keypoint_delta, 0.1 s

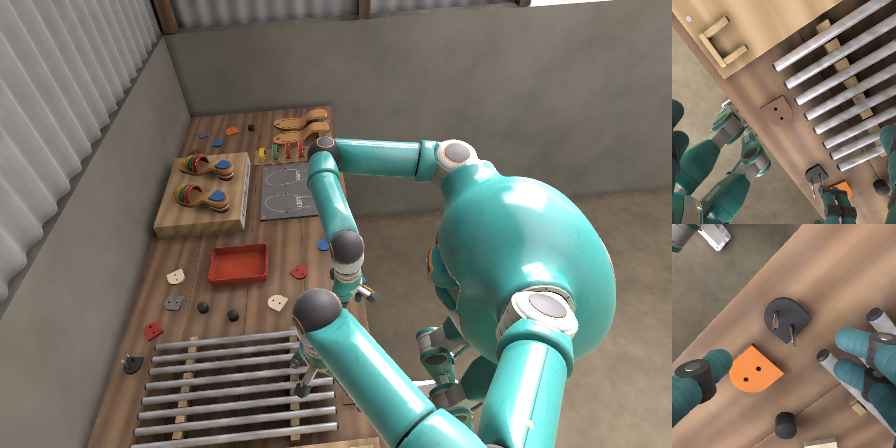R -5 865 557, 0 100 -1, -58 -1 -81, 68, tips 0 -43 142, 12 41 144, -12 41 144. L -46 738 322, 1 100 1, -87 1 50, 126, tips 0 75 145, 12 -74 147, -12 -74 147. Base. Camera 956, -3 71 71, 100 4 0

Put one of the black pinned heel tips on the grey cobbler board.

R501507498503500503498499496t500500500i500500500m500500500 L500500500 B500500500
